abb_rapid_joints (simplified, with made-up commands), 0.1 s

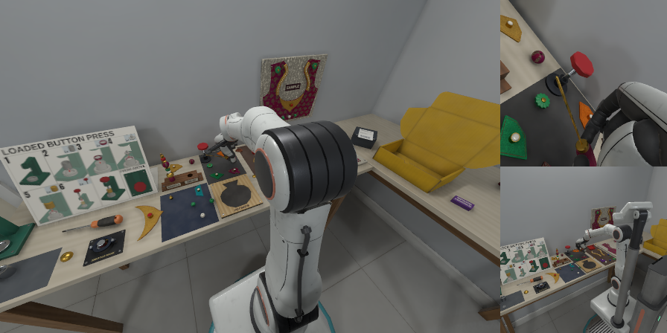R joints 9 5 111 -9 28 -25, 654 -89 61, 5 -21 -98, 99 10 3, 7, tips 24 45 154, 26 84 156, 9 64 89, -15 61 80, -31 59 72. Torso joints 340. Base. Camera 16 118 595, 67 -34 -66, -45 -89 0
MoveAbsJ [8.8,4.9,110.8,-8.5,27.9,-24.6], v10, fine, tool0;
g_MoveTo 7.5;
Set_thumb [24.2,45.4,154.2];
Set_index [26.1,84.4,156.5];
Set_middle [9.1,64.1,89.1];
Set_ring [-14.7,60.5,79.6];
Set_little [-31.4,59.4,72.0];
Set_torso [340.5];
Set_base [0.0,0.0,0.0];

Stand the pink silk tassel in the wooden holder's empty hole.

MoveAbsJ [11.2,6.2,108.5,10.6,34.2,-39.1], v800, fine, tool0;
g_MoveTo 0.0;
Set_thumb [25.5,57.7,149.3];
Set_index [27.8,72.0,150.3];
Set_middle [9.1,64.1,89.0];
Set_ring [-14.2,60.3,79.3];
Set_little [-30.7,59.4,71.9];
